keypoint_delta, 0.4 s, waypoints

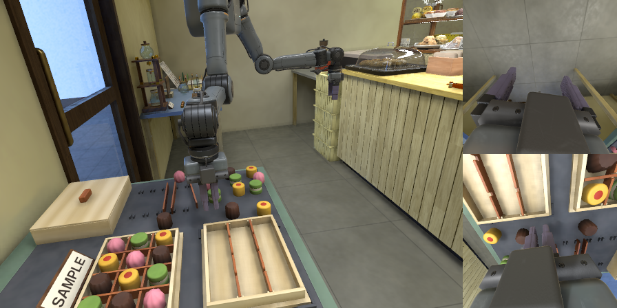R -81 368 573, 0 100 -1, -98 -1 -18, 14. L 520 332 1488, 0 100 0, -14 0 -99, 94. Base. Camera 1369, -3 39 92, 100 8 0

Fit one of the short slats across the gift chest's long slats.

R438502638501501505502501500 L500500500 B500500500
